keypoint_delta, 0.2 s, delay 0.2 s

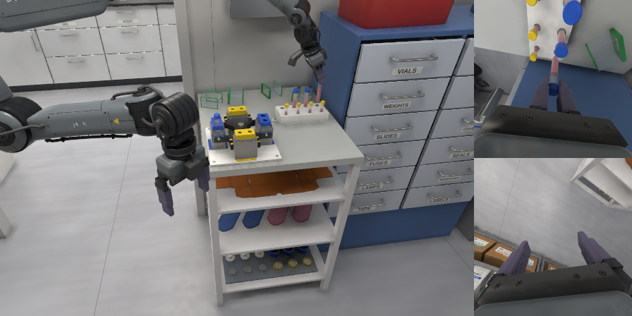R -118 503 543, 0 100 0, 67 0 74, 94. L 333 522 1248, 41 91 7, -15 -1 99, 21. Base. Camera 679, -1 59 81, 100 1 0

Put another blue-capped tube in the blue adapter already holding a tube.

R500500500 L455429447508501455492500495 B500500500
